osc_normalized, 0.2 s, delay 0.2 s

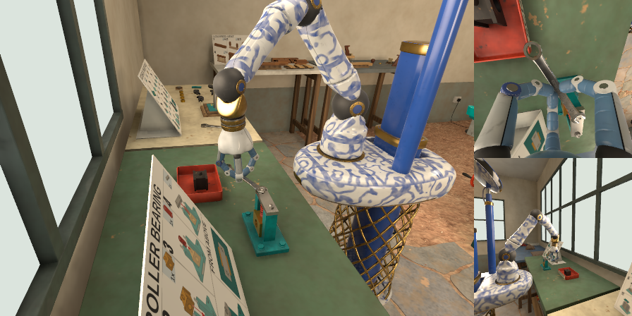R 461 156 103, -11 -2 -99, -79 61 8, 7, tips 0 -8 133, 17 10 133, -6 3 132. Base. Camera 623 802 508, -21 -86 -46, -97 22 2

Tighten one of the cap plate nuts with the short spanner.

[-0.137, -0.014, -0.001, -0.003, 0.009, -0.410, 1.00, 0.000, 0.000, 0.000, 0.000, 0.000, 0.000, 0.000, 0.000, 0.000, 0.000, 0.000, 0.000]
